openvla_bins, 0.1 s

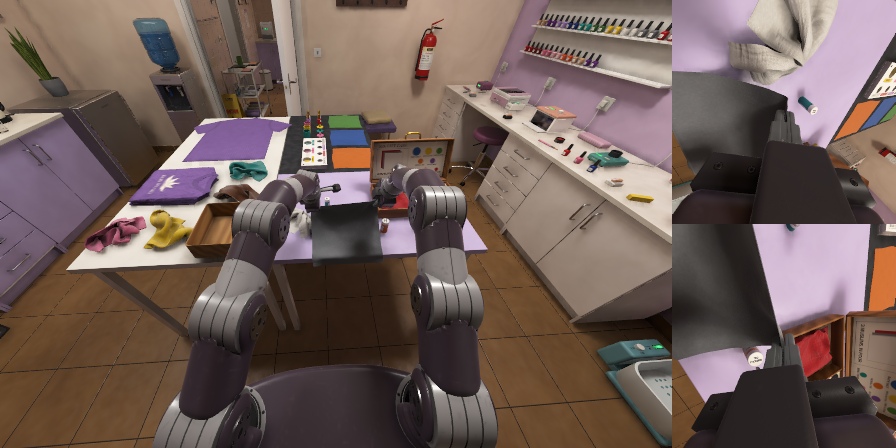R 162 -84 887, -16 26 95, -6 -97 25, 6. L -78 -66 878, 4 26 96, -6 -96 26, 2. Base. Camera 1506, 0 -70 -71

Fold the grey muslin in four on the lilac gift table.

128 132 131 126 128 128 0 128 132 131 126 128 128 0 128 128 128
